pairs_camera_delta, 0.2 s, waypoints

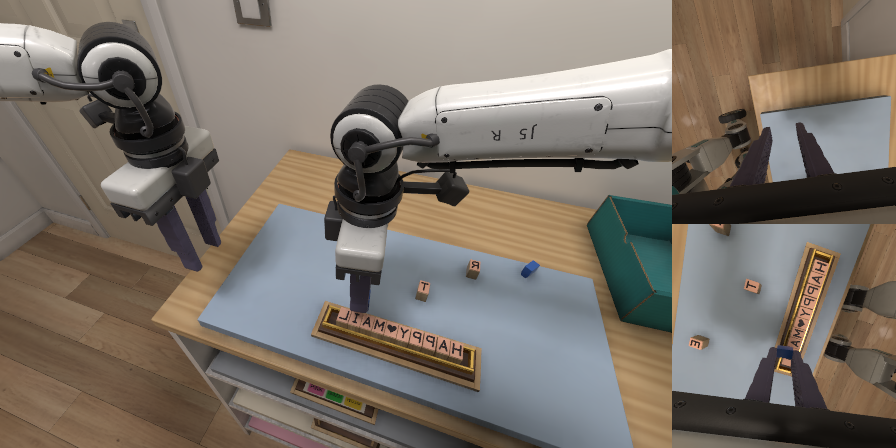R 35 100 474, 1 71 70, -18 69 -70, 23. L -197 38 487, 0 71 71, 32 -67 67, 38. Base. Camera 511, 0 -71 -71

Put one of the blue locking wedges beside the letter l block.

R: position x=-37 y=+6 z=+4 rotation rx=+0.0 ry=+4.7 rz=+5.5 grip=-23 | L: position x=+0 y=+0 z=+0 rotation rx=+0.0 ry=+0.0 rz=-0.1 | base forward=+0 left=+0 turn_left=+0.0
